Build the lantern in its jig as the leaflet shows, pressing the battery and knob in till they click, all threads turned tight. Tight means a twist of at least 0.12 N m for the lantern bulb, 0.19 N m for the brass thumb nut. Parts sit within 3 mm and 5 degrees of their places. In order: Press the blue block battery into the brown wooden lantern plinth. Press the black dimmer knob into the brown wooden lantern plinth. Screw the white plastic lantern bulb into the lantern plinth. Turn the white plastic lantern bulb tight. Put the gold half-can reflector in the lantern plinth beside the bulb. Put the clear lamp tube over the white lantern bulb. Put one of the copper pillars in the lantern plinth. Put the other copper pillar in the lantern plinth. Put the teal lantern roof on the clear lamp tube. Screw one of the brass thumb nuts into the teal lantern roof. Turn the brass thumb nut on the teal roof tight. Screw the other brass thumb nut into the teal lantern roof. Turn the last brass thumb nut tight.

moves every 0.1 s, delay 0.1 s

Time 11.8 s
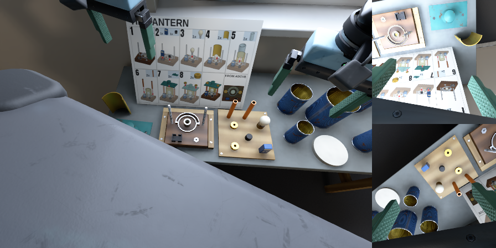C562 R559570301500600499410500544110e614525249 L468564334500600499411500545110e392521321 E526563

hold
B500499501
B500495503
B500490507
B500485510
B500481513
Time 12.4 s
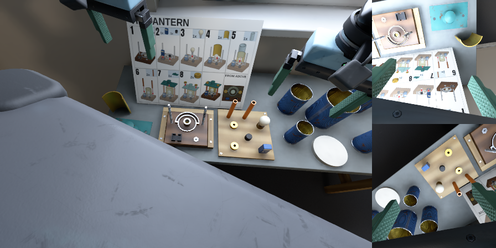C562 R559570301500600499410501544110e614525249 L468564334500600499411501545110e393521321 E526563

B501477516
B501473519
B501470521
B501467522
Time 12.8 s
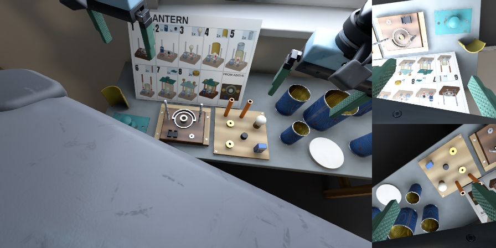C562 R559570301500600499410501544110e614525249 L468564334500600499411501545110e393521321 E526563

B501465524
B501463525
B501462526
B501462526
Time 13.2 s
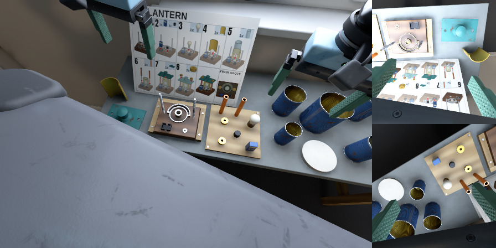C562 R559570301500600499410500544110e614525249 L468564334500600499411501545110e393521321 E526563

B501463526
B502464525
B502466524
B501468522
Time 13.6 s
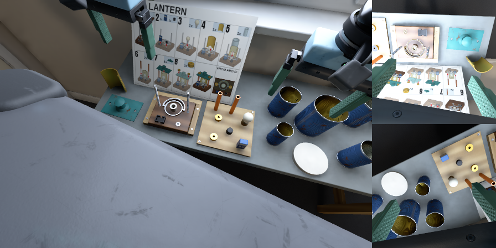C562 R559570301500600499410500544110e614525249 L468564334500600499411500545110e392521321 E526563

B500470521
B500474518
B501478516
B501482513
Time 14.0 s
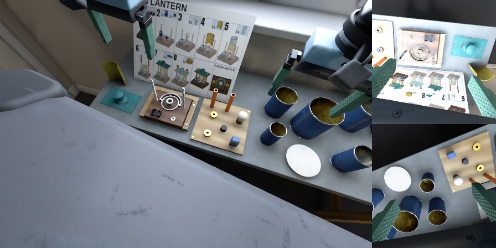C562 R559570301500600499410500544110e614525249 L468564334500600499411500545110e392521321 E526563

B500486510
B500491506
hold
hold
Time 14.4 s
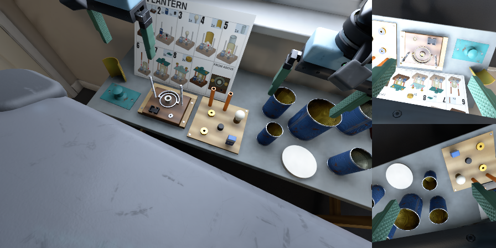C562 R559570301500600499410500544110e614525249 L468564334500600499411500545110e392521321 E526563

hold
hold
hold
hold
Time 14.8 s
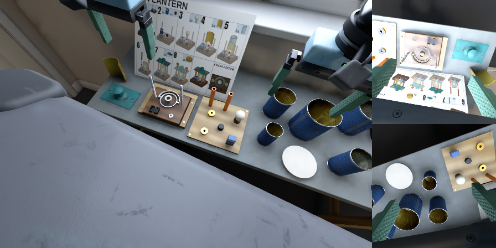C562 R559570301500600499410500544110e614525249 L468564334500600499411500545110e393521321 E526563

hold
E499500
E486498
E458495
E424491
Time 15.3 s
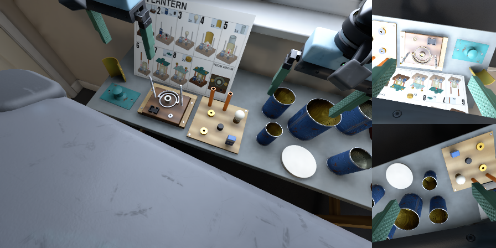C562 R558570301500600499410500543110e614525250 L467564334500600499410500544110e392521320 E526562

E397487
E387486
E398487
E427491
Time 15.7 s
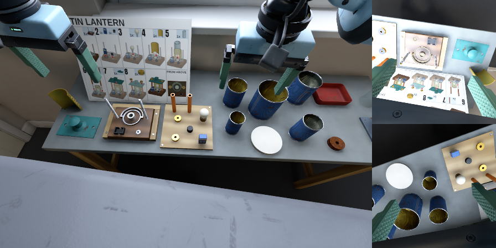C559 R531571317500600499400500508110e601526290 L434565314500600499400500508110e369521274 E505560

hold
hold
hold
hold
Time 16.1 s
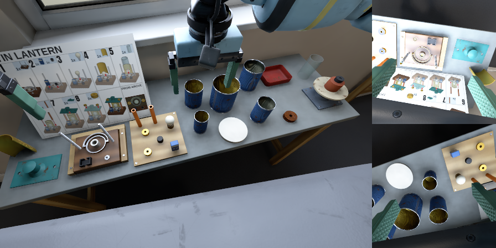C558 R510571322500600499401500483110e585526312 L416565295501600499401500483110e363522240 E490558

hold
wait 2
E510495
E531484
E555473
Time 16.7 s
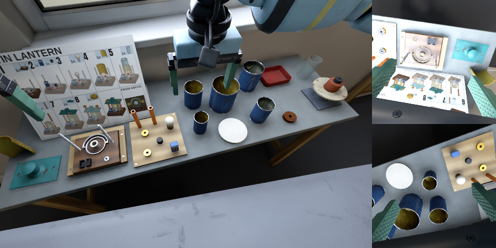C557 R511572322500600499401500484110e586526311 L417565296501600499401500485110e363522241 E491557

E564468
E552474
hold
hold
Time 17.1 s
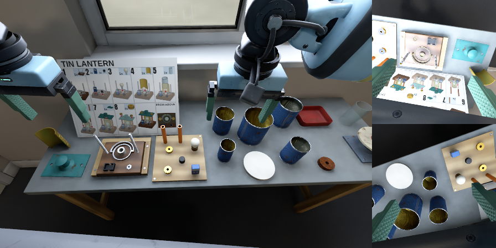C550 R531574315500600499400500508110e601528287 L434567312500600499400500508110e369524271 E505551

hold
hold
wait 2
R508502496500504500500 L507505500500500500460
R516504492500508500500 L517510500500499500460
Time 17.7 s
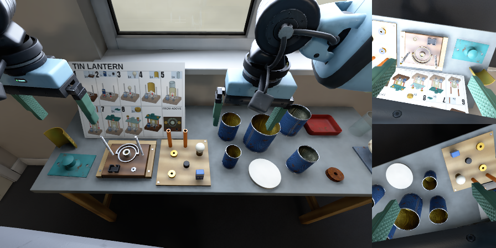C550 R533574314500600499401500510110e603529284 L436568313500600499401500511110e370524275 E506550

R527507488500512500500 L531518500500498500460
R534509485500515500500 L542525499500498500462
R536512484500516501500 L544528499500498500500
R536514484500516501500 L542528500500498500500e530502528
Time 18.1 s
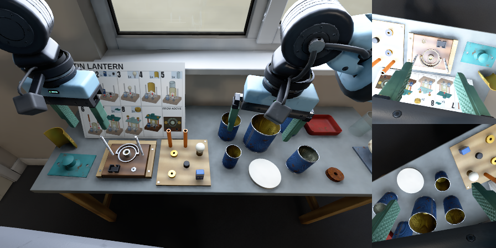C550 R543576309500600500404500527110e612531278 L448575313500600499400500509057e377525283 E506550

R541518481500520500500 L544531500501497500500e535503529
R547522479500522499500 L548534499501497500500e540508531
R544520480500520500500 L550537499500498500500e544513529
R536518483500516500500 L550538499500498500500e548517527
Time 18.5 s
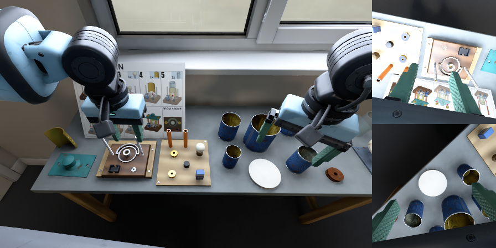C550 R563585299500600500417500556110e631536259 L470590313500600499400500505048e397528299 E506550

R533518485500515500500 L550537500501497499500e549518523
R533521485499516500500 L549537499501497499500e549520519
R529518487500514500500 L547536499500497499500e547519514
R520513491500509500500 L543535500e544521510
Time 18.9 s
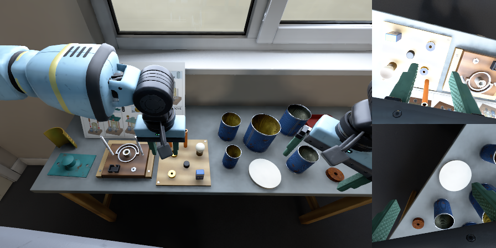C550 R576592293500600500431500572110e637539247 L489604312500600500400500501048e413534306 E506550

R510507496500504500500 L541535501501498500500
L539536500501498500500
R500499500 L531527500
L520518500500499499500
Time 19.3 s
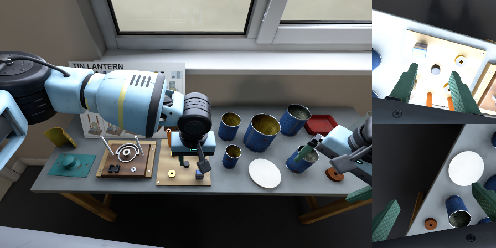C550 R581596291500600500437500578110e640540241 L507620312499600500400499498048e432544309 E506550

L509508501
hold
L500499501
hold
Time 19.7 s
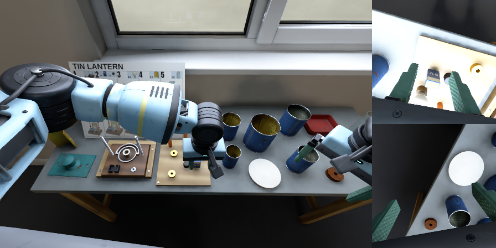C550 R581596291500600500437500577110e640540241 L512625312500600500400500497048e438548309 E506550

hold
hold
L499501504500501500500
L498501509500502500500
L497502516500504500500
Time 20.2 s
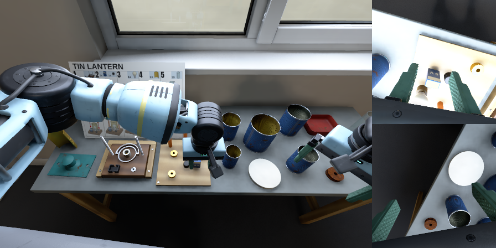C550 R581596291500600500437500577110e640540241 L512625313500600500400500498048e437548309 E506550

L496502520500505500500
L496502517500504500500
L497502511500503500500
L499501505e501497500
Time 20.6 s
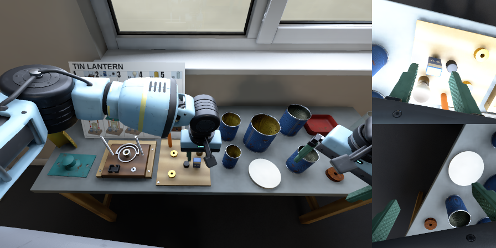C550 R581596291500600500437500577110e640540241 L511625319500600500400500503048e437549309 E506550

hold
hold
hold
L500506500
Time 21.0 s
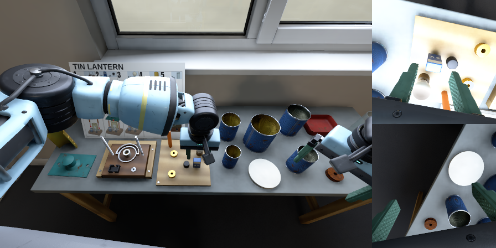C550 R581596291500600500437500577110e639540241 L510626321500600500400500505048e437548309 E506550

L500512501501499500500
L500517500
L500518500
L500517500
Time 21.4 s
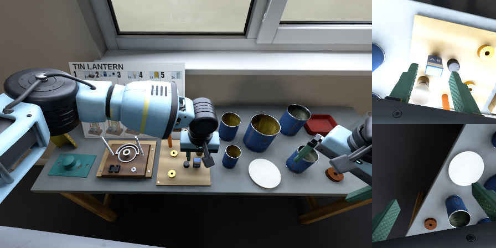C550 R581596291500600500437500577110e640540241 L511631321500600500400500504048e438552308 E506550

L500514500
L500507500
hold
L500500500
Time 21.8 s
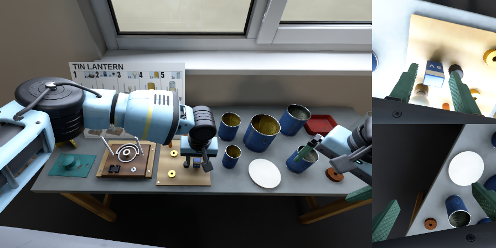C550 R581596291500600500437500577110e640540241 L510636321500600500400500504048e438554308 E506550

L500500500500500500460
L500500500500500500460
L500500500500500500460
L500500500500500500468
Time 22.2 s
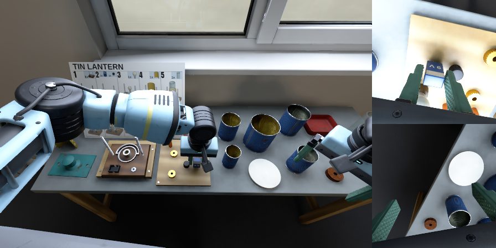C550 R581596291500600500437500577110e640540241 L511636321500600501400500504026e438554308 E506550

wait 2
L500499500
L500492500
L500483500
L500479500e499485503
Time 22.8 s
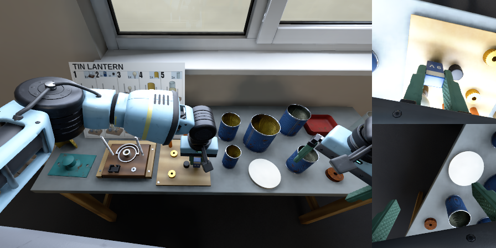C550 R581596291500600500437500577110e640540241 L511635321500600501400500504026e438554308 E506550

L500481500
L500488500
hold
hold
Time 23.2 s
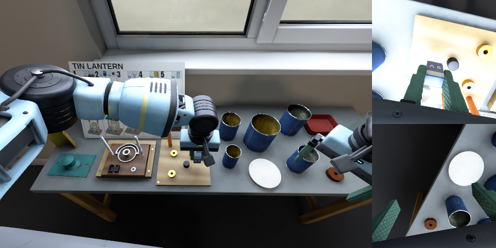C550 R581596291500600500437500577110e639540241 L511627321500600501400500504026e437548309 E506550

hold
L492499499
L481497498
L465494498
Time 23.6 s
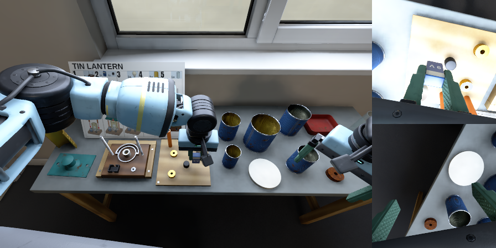C550 R581596291500600500437500577110e639540241 L508626320500600501400500504026e436548309 E506550

L451492496
L442493495500499501500e446487492
L439495494e444488487
L438496495500499500500e444490482
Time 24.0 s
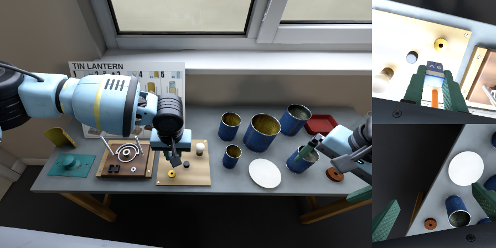C550 R581596291500600500437500577110e640540241 L487623319500600501400500503026e417545307 E506550

L437498494
L437499494
L438500494500499501500
L441502495e455497467
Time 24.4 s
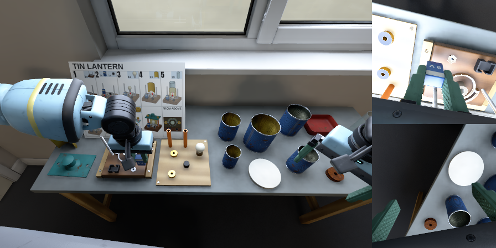C550 R581596291500600500437500577110e640540241 L460623317501600502400501503026e392542297 E506550

L446504495e461497467
L459504496e471499473
L474502498e482499482
L488501499
